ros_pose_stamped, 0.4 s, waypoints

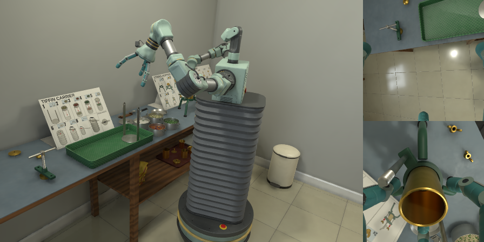R 373 -451 947, -1 0 -100, -2 100 0, 70, tips 0 -43 147, 37 21 147, -37 21 147. L 423 499 1261, 47 14 -87, 3 -99 -14, 142, tips 0 82 147, 71 -41 147, -71 -41 147. Base. Camera -127 1678 1564, 23 -90 -38, -96 -28 7
right_pose: {position: {x: 0.3728, y: -0.4513, z: 0.9467}, orientation: {x: 0.010, y: -1.000, z: 0.000, w: 0.006}}
right_gripper: {position: 0.0698}
right_thumb: {thumb_x: 0.0000, thumb_y: -0.0429, thumb_z: 0.1468}
right_index: {index_x: 0.0374, index_y: 0.0211, index_z: 0.1469}
right_middle: {middle_x: -0.0372, middle_y: 0.0213, middle_z: 0.1467}
left_pose: {position: {x: 0.4231, y: 0.4989, z: 1.2614}, orientation: {x: -0.968, y: 0.004, z: -0.242, w: 0.072}}
left_gripper: {position: 0.1421}
left_thumb: {thumb_x: 0.0000, thumb_y: 0.0820, thumb_z: 0.1466}
left_index: {index_x: 0.0711, index_y: -0.0410, index_z: 0.1465}
left_middle: {middle_x: -0.0711, middle_y: -0.0410, middle_z: 0.1466}
base: {forward: 0.0000, left: 0.0000, turn_left: 0.000}

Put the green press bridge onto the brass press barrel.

right_pose: {position: {x: 0.3729, y: -0.4520, z: 1.0095}, orientation: {x: 0.010, y: -1.000, z: 0.000, w: 0.005}}
right_gripper: {position: 0.0704}
right_thumb: {thumb_x: 0.0000, thumb_y: -0.0434, thumb_z: 0.1469}
right_index: {index_x: 0.0377, index_y: 0.0212, index_z: 0.1470}
right_middle: {middle_x: -0.0380, middle_y: 0.0215, middle_z: 0.1468}
left_pose: {position: {x: 0.4230, y: 0.4990, z: 1.2614}, orientation: {x: -0.967, y: 0.004, z: -0.243, w: 0.072}}
base: {forward: 0.0000, left: 0.0001, turn_left: 0.000}
